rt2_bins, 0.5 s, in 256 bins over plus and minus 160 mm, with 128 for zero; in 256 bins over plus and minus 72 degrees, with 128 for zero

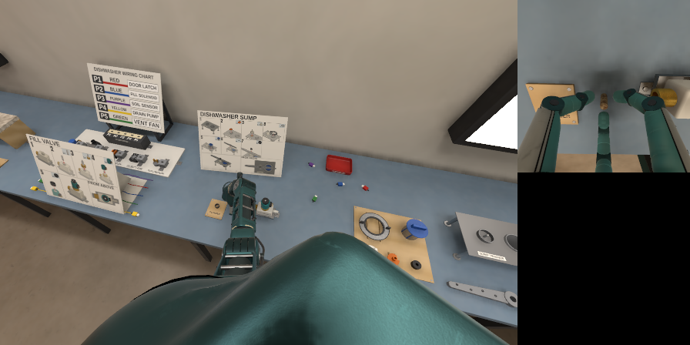R 437 -310 851, 0 0 -100, -100 2 0, 34, tips 0 -25 153, 22 13 152, -22 13 152. Base. Head -49 54. Camera 78 -55 1716, 38 -44 -81, -75 -66 0

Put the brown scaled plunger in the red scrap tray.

0 128 129 128 128 128 130 224 128 135 128 123 125 128 133 125 128 128 128 128 128 128
